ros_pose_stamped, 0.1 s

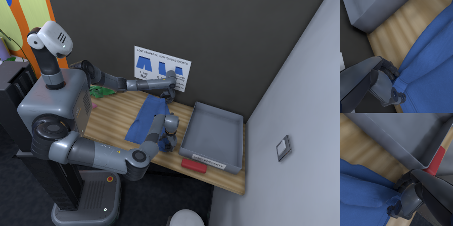R 527 57 46, -53 22 -82, 77 -29 -57, 48, tips 17 15 124, 26 79 125, 6 79 125, -15 78 121. L 557 474 51, -53 23 -82, -82 12 57, 47, tips 17 -15 124, 26 -78 124, 6 -78 125, -15 -78 121. Base. Camera 379 -615 954, 16 71 -69, 99 -9 14
right_pose: {position: {x: 0.5272, y: 0.0574, z: 0.0464}, orientation: {x: -0.787, y: -0.538, z: 0.165, w: 0.251}}
right_gripper: {position: 0.0475}
right_thumb: {thumb_x: 0.0170, thumb_y: 0.0146, thumb_z: 0.1237}
right_index: {index_x: 0.0265, index_y: 0.0787, index_z: 0.1245}
right_middle: {middle_x: 0.0056, middle_y: 0.0785, middle_z: 0.1247}
right_ring: {ring_x: -0.0154, ring_y: 0.0784, ring_z: 0.1210}
left_pose: {position: {x: 0.5571, y: 0.4736, z: 0.0510}, orientation: {x: 0.604, y: -0.737, z: -0.270, w: 0.138}}
left_gripper: {position: 0.0471}
left_thumb: {thumb_x: 0.0168, thumb_y: -0.0149, thumb_z: 0.1238}
left_index: {index_x: 0.0264, index_y: -0.0784, index_z: 0.1245}
left_middle: {middle_x: 0.0056, middle_y: -0.0785, middle_z: 0.1247}
left_ring: {ring_x: -0.0154, ring_y: -0.0783, ring_z: 0.1208}
base: {forward: 0.0000, left: 0.0000, turn_left: 0.000}

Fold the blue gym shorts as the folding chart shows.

right_pose: {position: {x: 0.5277, y: 0.0572, z: 0.0483}, orientation: {x: -0.787, y: -0.538, z: 0.165, w: 0.251}}
right_gripper: {position: 0.0501}
right_thumb: {thumb_x: 0.0170, thumb_y: 0.0122, thumb_z: 0.1237}
right_index: {index_x: 0.0263, index_y: 0.0813, index_z: 0.1245}
right_middle: {middle_x: 0.0056, middle_y: 0.0816, middle_z: 0.1247}
right_ring: {ring_x: -0.0159, ring_y: 0.0815, ring_z: 0.1210}
left_pose: {position: {x: 0.5570, y: 0.4732, z: 0.0537}, orientation: {x: 0.605, y: -0.738, z: -0.266, w: 0.137}}
left_gripper: {position: 0.0494}
left_thumb: {thumb_x: 0.0168, thumb_y: -0.0126, thumb_z: 0.1238}
left_index: {index_x: 0.0270, index_y: -0.0810, index_z: 0.1245}
left_middle: {middle_x: 0.0056, middle_y: -0.0815, middle_z: 0.1247}
left_ring: {ring_x: -0.0161, ring_y: -0.0813, ring_z: 0.1208}
